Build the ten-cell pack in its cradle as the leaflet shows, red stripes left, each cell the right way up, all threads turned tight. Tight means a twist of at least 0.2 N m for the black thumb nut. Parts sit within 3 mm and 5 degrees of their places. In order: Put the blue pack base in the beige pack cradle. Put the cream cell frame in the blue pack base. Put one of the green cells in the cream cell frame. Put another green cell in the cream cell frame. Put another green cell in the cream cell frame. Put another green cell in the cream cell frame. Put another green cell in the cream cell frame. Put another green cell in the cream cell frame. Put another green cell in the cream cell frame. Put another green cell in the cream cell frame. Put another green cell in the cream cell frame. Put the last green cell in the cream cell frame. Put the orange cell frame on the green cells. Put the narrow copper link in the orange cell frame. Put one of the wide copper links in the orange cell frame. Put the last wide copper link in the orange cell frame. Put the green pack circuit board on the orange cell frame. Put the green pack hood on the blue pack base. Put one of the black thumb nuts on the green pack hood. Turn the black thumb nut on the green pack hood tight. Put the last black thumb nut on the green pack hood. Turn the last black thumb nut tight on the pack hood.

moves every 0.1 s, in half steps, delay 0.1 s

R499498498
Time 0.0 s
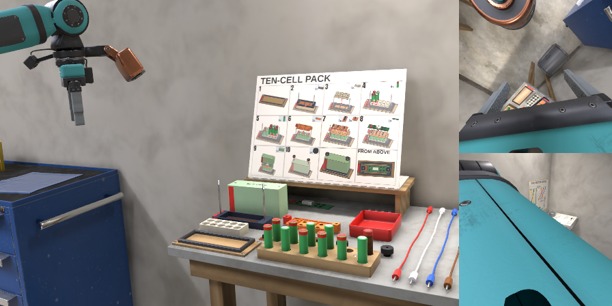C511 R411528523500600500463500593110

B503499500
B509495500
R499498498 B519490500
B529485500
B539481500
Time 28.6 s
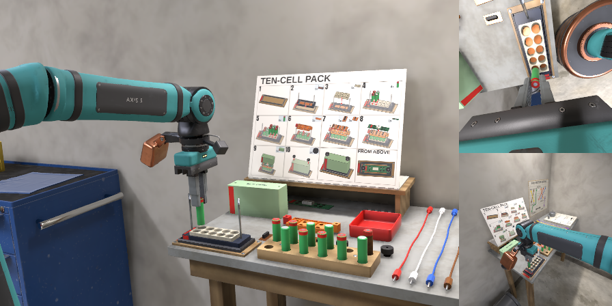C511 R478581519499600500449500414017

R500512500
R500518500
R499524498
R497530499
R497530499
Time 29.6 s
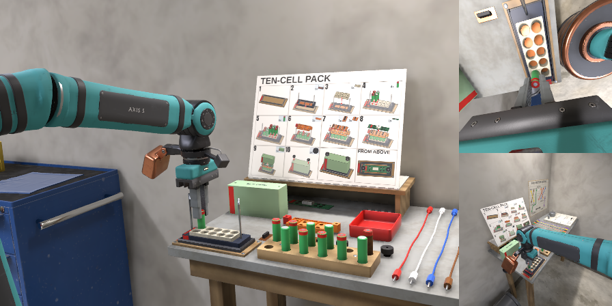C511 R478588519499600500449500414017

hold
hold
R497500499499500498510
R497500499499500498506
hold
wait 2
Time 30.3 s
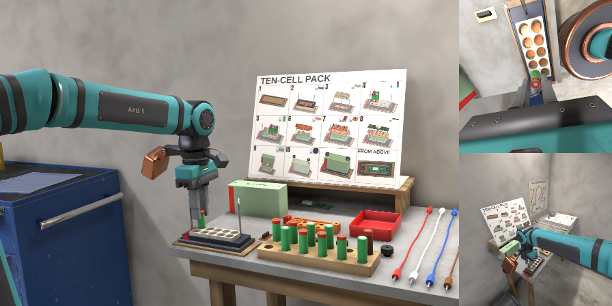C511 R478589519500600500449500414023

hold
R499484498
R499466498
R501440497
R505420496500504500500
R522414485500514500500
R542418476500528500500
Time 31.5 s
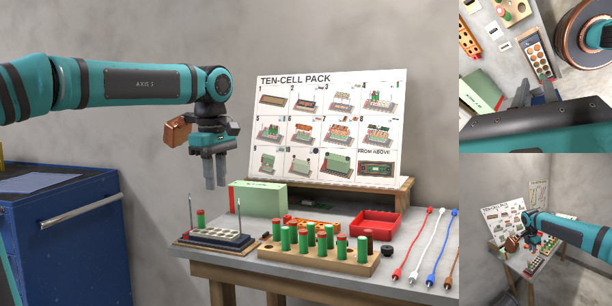C511 R491569512499600500429500429026

R613506436499552498500
R605520439499552498500
R597534444499550498500
R583552454499546498500
R567564462499540498500
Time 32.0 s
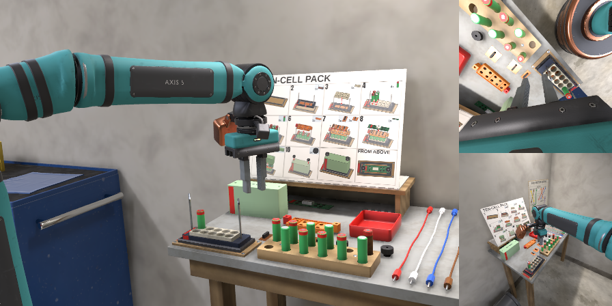C511 R512571501499600501409500459026

R544566475
R522556485499514498500
R506536493
hold
hold
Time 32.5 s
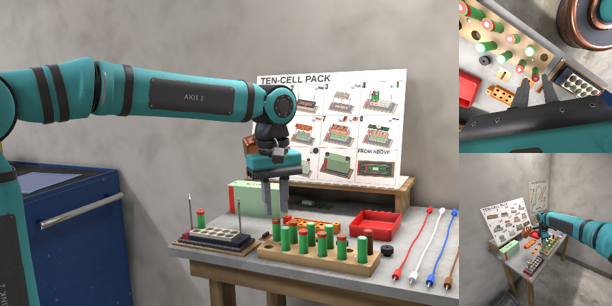C511 R521583496500600500403500476026

R499500498500500500500
hold
hold
hold
R497502499
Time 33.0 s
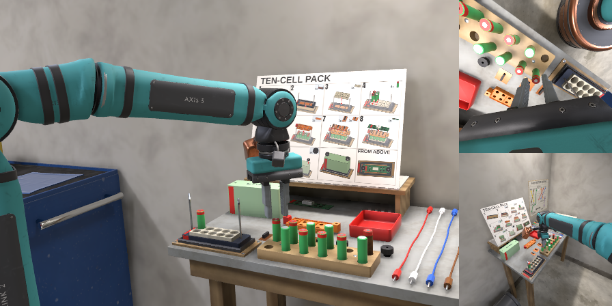C511 R521583496500600500403500476026

R499506498
R499516498
R499524498
R499528498
R497528499
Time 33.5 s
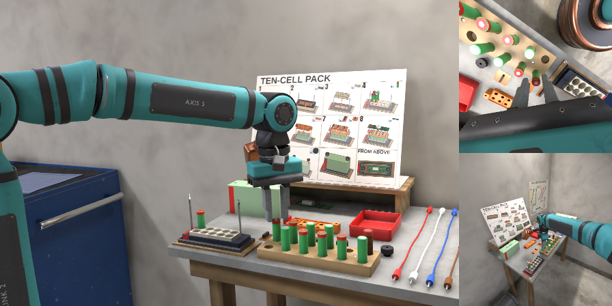C511 R521587496500600500403500476026

hold
hold
hold
hold
R499498498500500500487
hold
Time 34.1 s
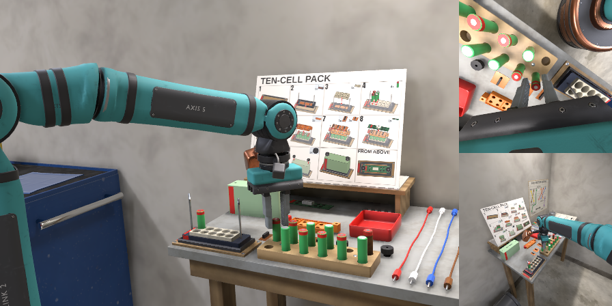C511 R521589496500600500403500476026

hold
R500498500500500500493
hold
hold
R497498499
R497496499
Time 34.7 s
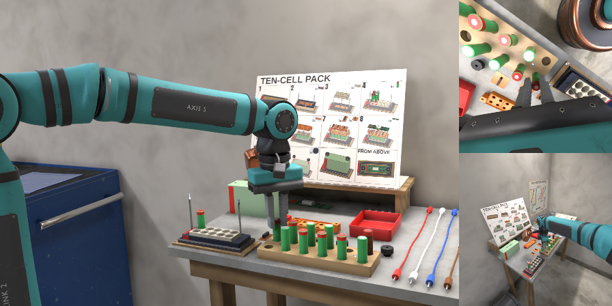C511 R521589496500600500403500476017

R497484499
R497466499
R496430500
R490398502
R479372506
R466360511
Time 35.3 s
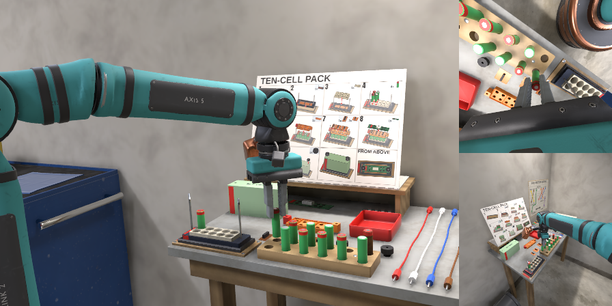C511 R521581496500600500403500476017

R445360519
R426368526
R406382533
R391400539
R376420545
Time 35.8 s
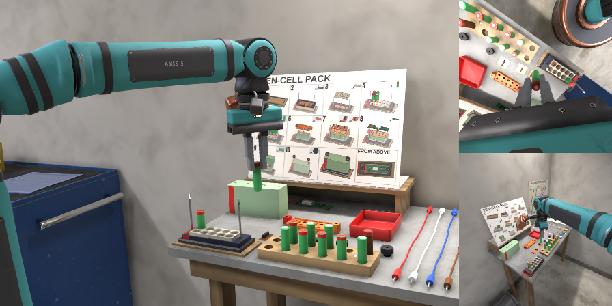C511 R510555500500600500403500476017

R366442548
R363466550
R366492548
R393520538
R423548527
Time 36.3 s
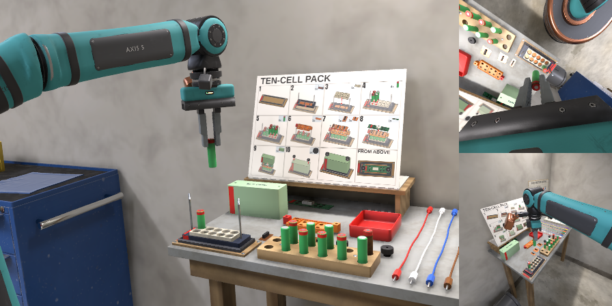C511 R483545510500600500403500476017

R456580514
R479608506
R492628501
R496636500
R497622499
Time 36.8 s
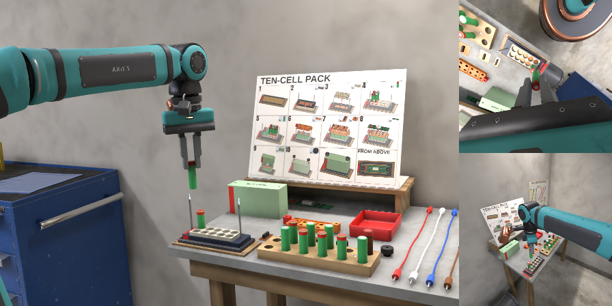C511 R476563512500600500403500476017

R497598497
R497568497
R497544499
R497524499
hold
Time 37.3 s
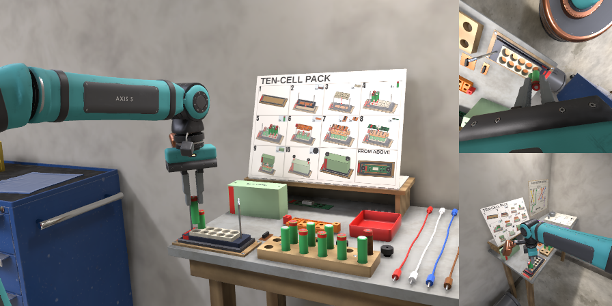C511 R476579512500600500403500476017

hold
hold
hold
R499502498
R499508498
R499514498
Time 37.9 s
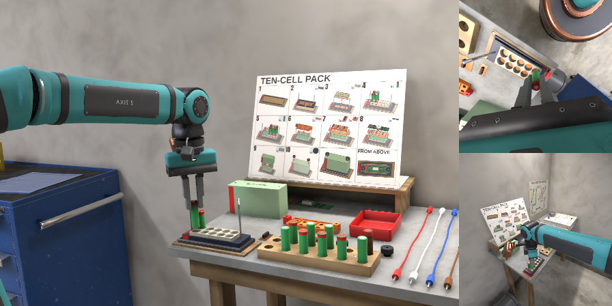C511 R476581512500600500403500476017

R499518498
R499524498
R497530499
R498530501
R498524501
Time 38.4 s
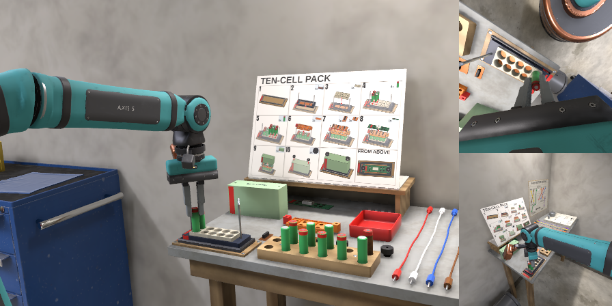C511 R476586512500600500403500476017

hold
hold
hold
R499500498
hold
hold
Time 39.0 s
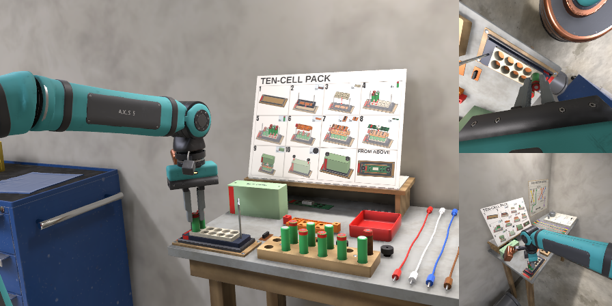C511 R476588512500600500403500476017

R499500498500500500510
R497500499500500500506
hold
hold
R499496498
hold
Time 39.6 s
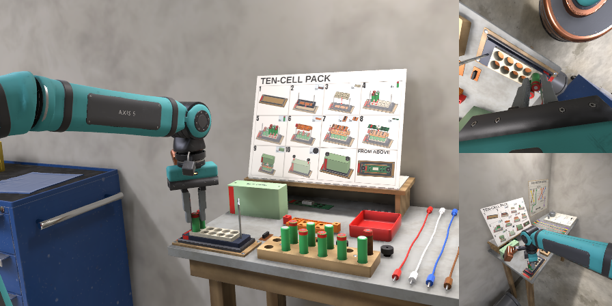C511 R476588512500600500403500476023

hold
hold
R497486499
R499470498
R503444497500498500500
R512426491500494500500
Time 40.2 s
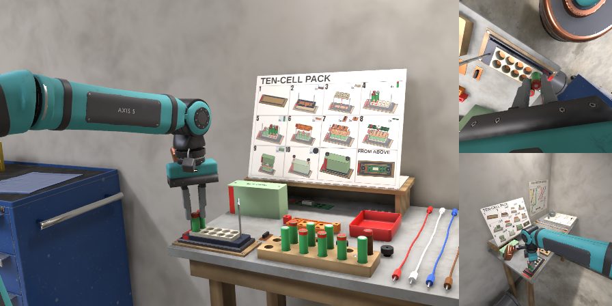C511 R476586512500600500403500476023

R531420480500482500500
R554426462500470500500
R579440449500458500500
R598454437499454498503
R611470430499452498500
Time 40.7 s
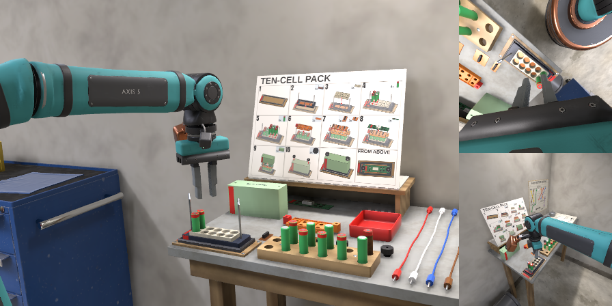C511 R487572506499600501410500457023

R619482423499450498500
R622494422499450498500
R622506422497450499500
R617518426497450499500
R608530429497450499500
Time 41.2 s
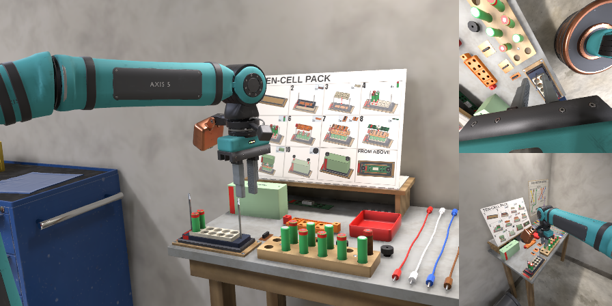C511 R508570493500600501427500432026

R591546440499454498500
R572558452499462498500
R546558470499476498500
R523552483
R508534493
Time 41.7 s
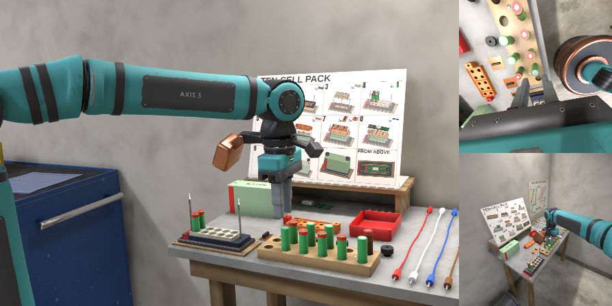C511 R524581483500600500448500415026

R501518497500498500500
hold
hold
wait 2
R497502499
R497506499
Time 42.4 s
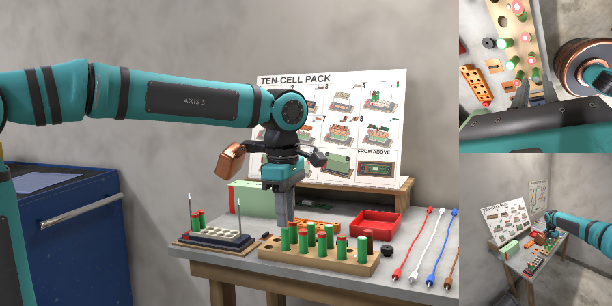C511 R525583483500600500449500414026

R499516498
R499524498
R499528498
R498526501
R498518501
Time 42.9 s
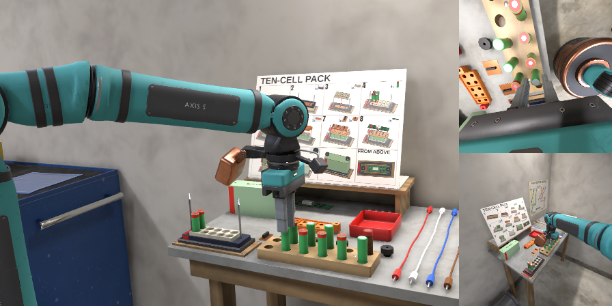C511 R525587483500600500448500414026

hold
hold
hold
R497498499500500500487
hold
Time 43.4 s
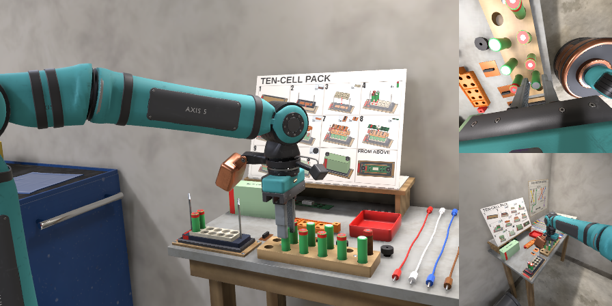C511 R525589483500600500448500414026

hold
R499498498500500500493
hold
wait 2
R497486499
R498470501
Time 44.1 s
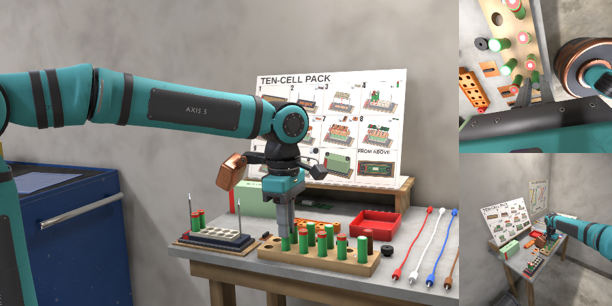C511 R525589483499600500448500414017

R494438502
R491412505
R480388514
R465380526
R447382541
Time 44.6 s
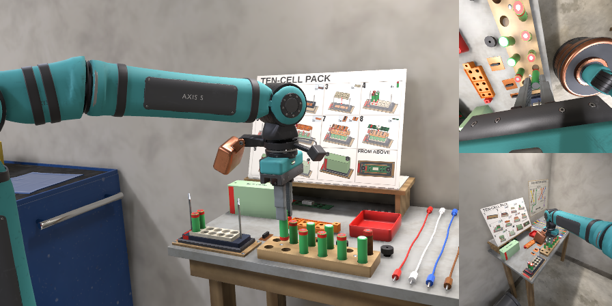C511 R524578484500600500449500414017

R431394554
R414414567
R402434575
R394456583
R391478586
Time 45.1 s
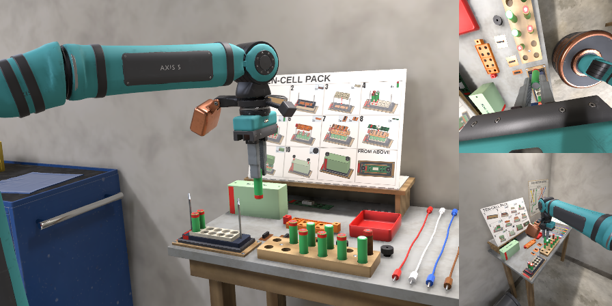C511 R508558496500600500448500414017

R391504586
R394528583
R405560572
R422586559
R448604539
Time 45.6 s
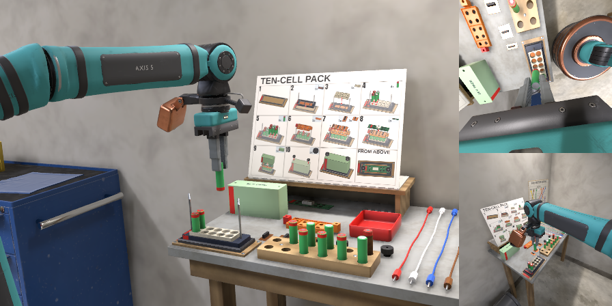C511 R490559510500600500448500414017

R472610521
R488594507
R494568500
R496538500
R497516499
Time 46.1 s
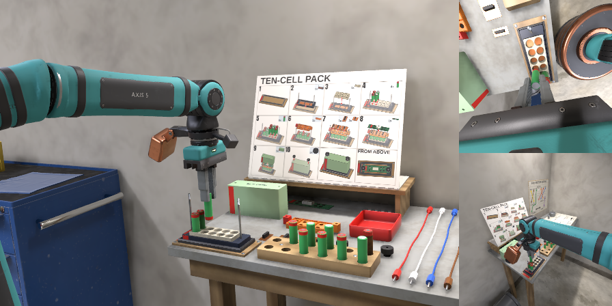C511 R484578515499600500449500414017

hold
hold
hold
R499502498
R497508499
R498514501
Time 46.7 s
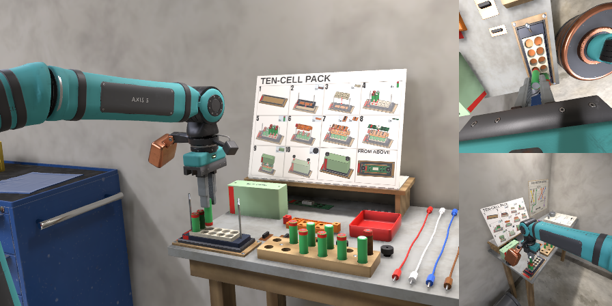C511 R484581515500600500449500414017

R498518501
R500524500
R499530498
R499530498
R497526497
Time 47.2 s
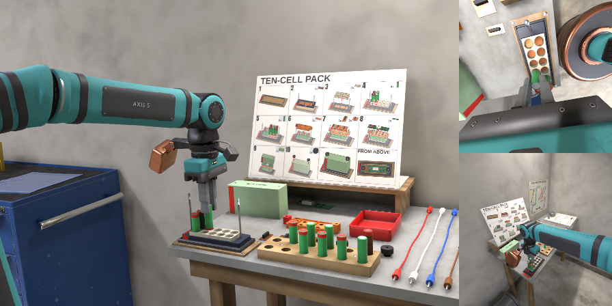C511 R484585516500600500448500414017

hold
R497506499
hold
hold
R499500498500500500510
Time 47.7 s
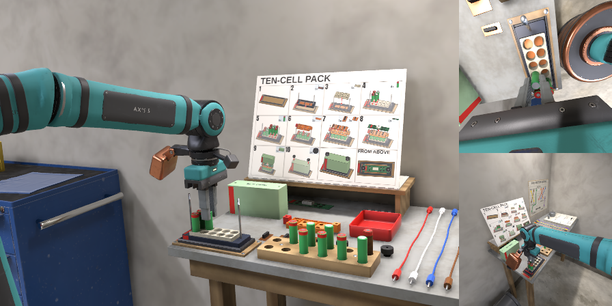C511 R483588515500600500448500414017

R499500498500500500506
hold
hold
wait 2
R497484499
R497466499
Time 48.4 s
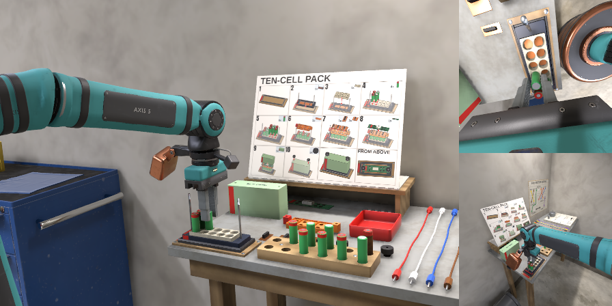C511 R484588515500600500448500414023

R499440498
R507420495500504500500
R528414483500514500500
R554420469500526500500
R582436452500538500500
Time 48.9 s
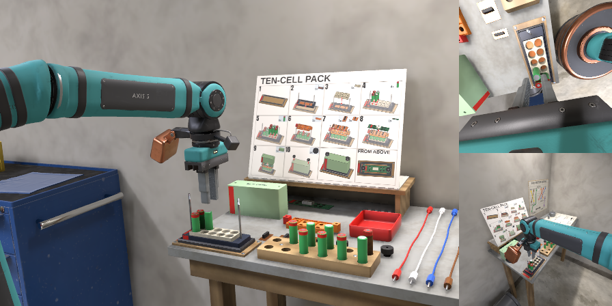C511 R487575514500600500444500417023

R603452440500546500503
R619468430499550498500
R628482426499550498500
R633496422497548499500
R633508422497548499500
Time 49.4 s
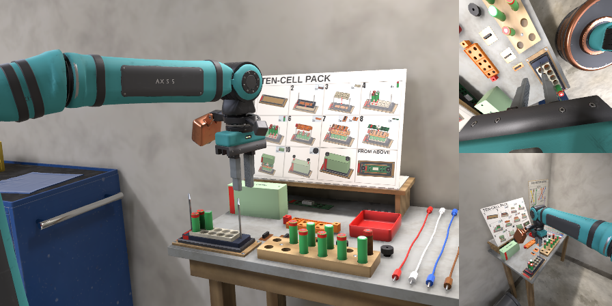C511 R507569503499600501422500437026

R632522425497548499500
R626534427499550498500
R612550434499548498500
R593562446499542498500
R562564461499530498500
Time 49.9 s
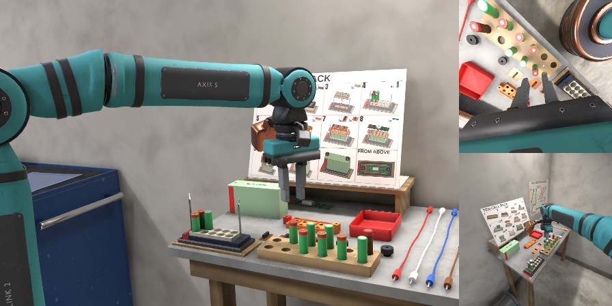C511 R533576488499600501405499468026

R536556478499518498500
R515536490
R505518496
hold
hold
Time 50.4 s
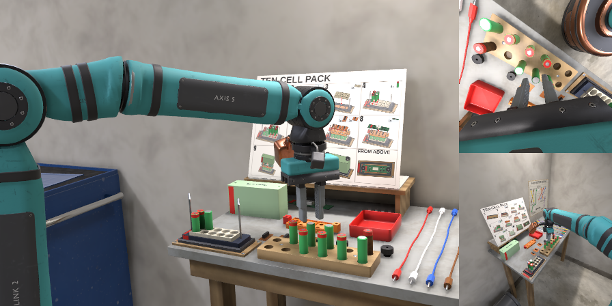C511 R538583486500600500403500476026

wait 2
R499502498
R499508498
R499516498
R497524499
R497528499
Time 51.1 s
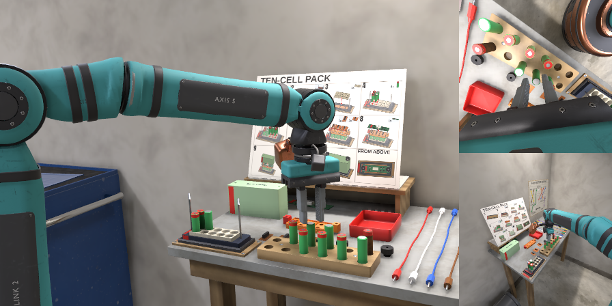C511 R538585485500600500403500476026

R498526501
R498518501
hold
hold
hold
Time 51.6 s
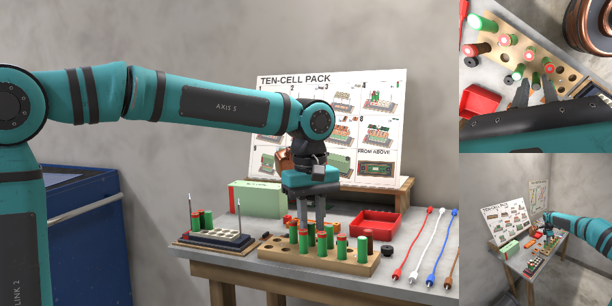C511 R538589486500600500403500476026

R499498498500500500487
hold
hold
R497498499500500500493
hold
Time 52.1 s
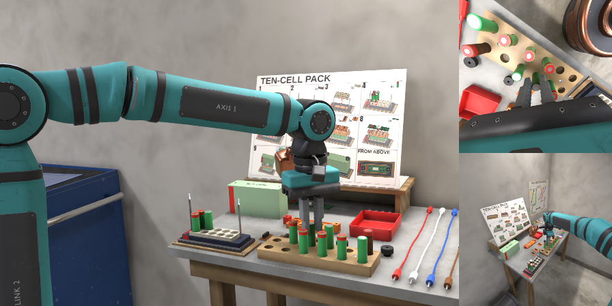C511 R538589485500600500403500476017

hold
R498488501
R500476500
R500448500
R497422499
R494394500
R486378503
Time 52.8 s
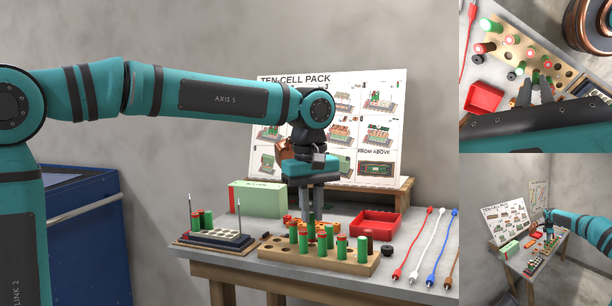C511 R538579485500600500403500475017

R461380515
R431392528
R402412541
R382430549
R370448553
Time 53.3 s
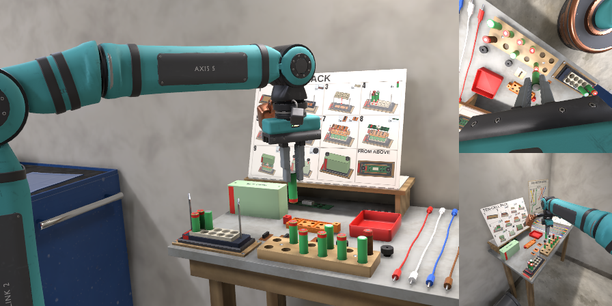C511 R525560491500600500403500476017

R365462555
R361474557
R361482557
R361488557
R365496555
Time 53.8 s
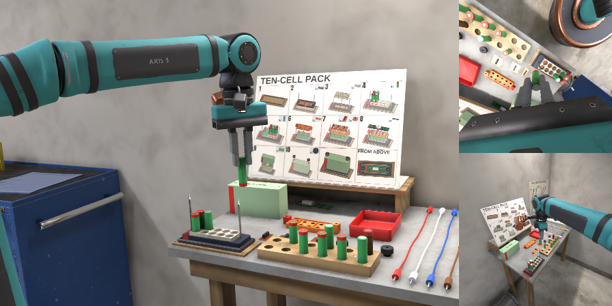C511 R499554502500600500403500475017

R380502550
R400512540
R435528525
R463546514
R485578506
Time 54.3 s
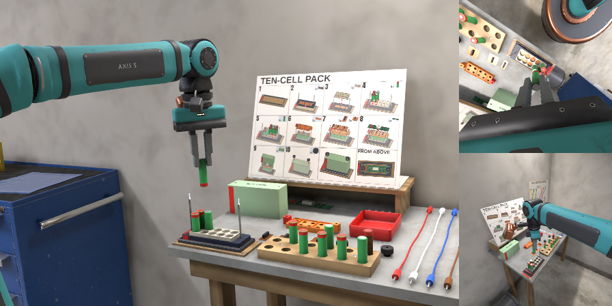C511 R481558509500600500403500475017

R494602502
R496612500
R497602499
R497578499
R497552499
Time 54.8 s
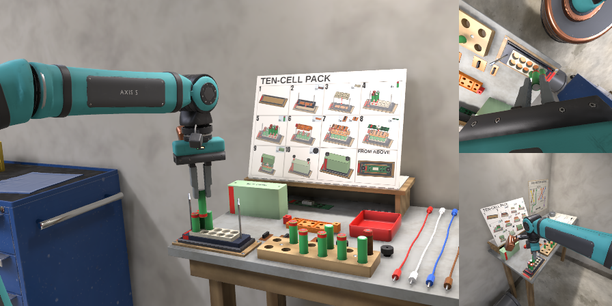C511 R481576509499600500403499476017

R497528499
hold
R499502498
hold
hold
hold
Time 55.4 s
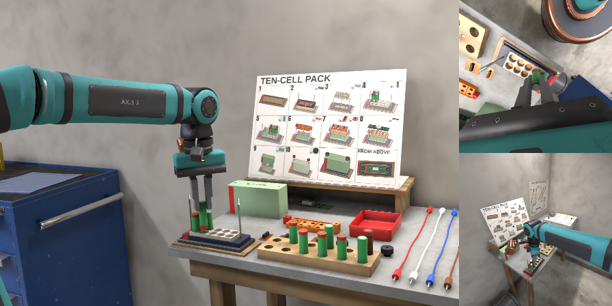C511 R481581509500600500403500476017

R497502499
R498508501
R498514501
R498518501
R497524499
R497530499
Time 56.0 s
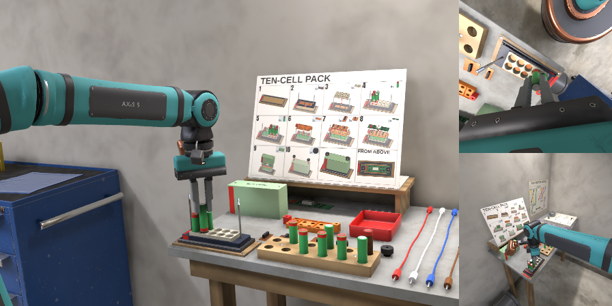C511 R481583510500600500403500476017

R499528498
R499524498
R499514498
hold
hold
